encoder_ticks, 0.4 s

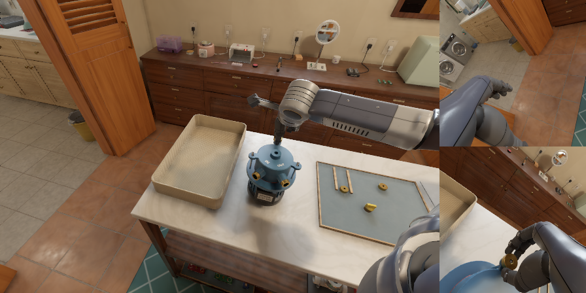R joints 57 97 -94 98 61 -75 79, 533 -291 206, 0 1 -100, 85 -52 0, 19, tips 15 29 124, 24 64 125, 6 63 126, -10 42 57, -22 41 51. L joints 95 86 -59 113 76 -90 33, 377 441 308, 0 0 -100, -94 -35 -1, 96, tips 15 12 123, 21 -106 124, 4 -106 125, -13 -107 122, -28 -104 102. Torso joints 633. Base. Head -12 45. Camera 95 0 643, 70 -15 -70, -21 -98 1
2693,3149,976,3164,2738,1194,2949,19,15,29,124,24,64,125,6,63,126,-10,42,57,-22,41,51,3127,3031,1378,3332,2914,1021,2426,96,15,12,123,21,-106,124,4,-106,125,-13,-107,122,-28,-104,102,633,0,0,2048,1913,2561

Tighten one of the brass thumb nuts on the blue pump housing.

2490,3173,920,2981,2829,903,3391,5,16,38,122,23,59,124,6,58,123,-10,43,56,-22,42,51,3127,3028,1375,3335,2911,1022,2428,96,15,12,123,21,-106,124,4,-106,125,-13,-107,122,-28,-104,102,636,0,0,2048,1913,2561
